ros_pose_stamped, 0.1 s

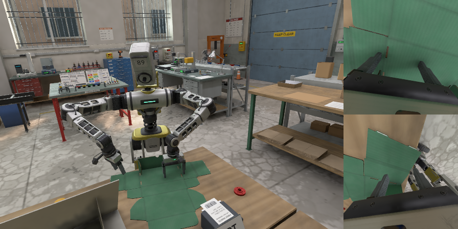R 391 -218 882, -14 24 -96, -79 -61 -3, 66. L 439 82 835, 0 0 -100, 5 -100 0, 100. Base. Camera 1390 -75 1541, -93 16 -34, 18 98 -5
right_pose: {position: {x: 0.3911, y: -0.2185, z: 0.8824}, orientation: {x: -0.889, y: 0.436, z: 0.116, w: 0.077}}
right_gripper: {position: 0.0659}
left_pose: {position: {x: 0.4388, y: 0.0819, z: 0.8348}, orientation: {x: 1.000, y: 0.027, z: 0.002, w: 0.000}}
left_gripper: {position: 0.1000}
base: {forward: 0.0000, left: 0.0000, turn_left: 0.000}

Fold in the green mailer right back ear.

right_pose: {position: {x: 0.3986, y: -0.2395, z: 0.8816}, orientation: {x: -0.939, y: 0.330, z: 0.089, w: 0.046}}
right_gripper: {position: 0.0539}
left_pose: {position: {x: 0.4384, y: 0.0822, z: 0.8239}, orientation: {x: 1.000, y: 0.025, z: 0.000, w: 0.002}}
base: {forward: 0.0001, left: 0.0001, turn_left: 0.000}
